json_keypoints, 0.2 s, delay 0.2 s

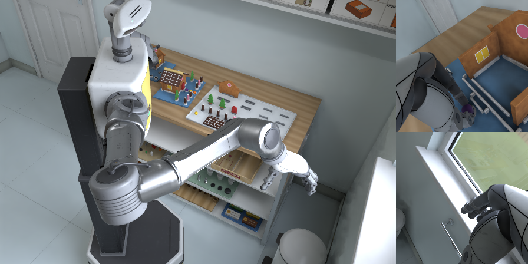R 543 -443 496, 0 0 -100, 100 0 0, 104, tips 9 -10 133, 25 112 135, 7 113 135, -11 113 131. L 15 846 32, 15 14 -98, 70 -71 1, 5, tips 16 -33 135, 17 -62 136, 7 -48 72, -11 -45 64. Base. Camera 251 -1039 1265, 5 72 -69, 100 -3 4
{"right": {"points": [543.4, -443.1, 615.7, 481.3, -442.9, 495.9, 605.0, -442.9, 495.6], "thumb": [8.8, -9.9, 133.1], "index": [24.9, 112.3, 134.9], "middle": [6.5, 112.7, 135.3], "ring": [-11.4, 113.1, 131.3]}, "left": {"points": [-3.7, 829.1, 149.5, 23.5, 837.2, 32.2, 5.7, 855.3, 32.1], "thumb": [15.7, -33.3, 134.6], "index": [17.2, -62.1, 135.7], "middle": [7.2, -47.8, 71.8], "ring": [-11.0, -44.8, 64.4]}, "base": [0.0, 0.0, 0.000]}

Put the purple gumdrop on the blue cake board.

{"right": {"points": [543.4, -443.3, 615.6, 481.3, -443.2, 495.7, 605.0, -443.2, 495.4]}, "left": {"points": [-3.4, 828.8, 144.4, 22.0, 838.9, 27.2, 8.0, 853.2, 27.0], "thumb": [13.8, -40.0, 132.5], "index": [18.1, -55.8, 133.8], "middle": [7.2, -47.9, 71.9], "ring": [-11.0, -44.9, 63.4]}}
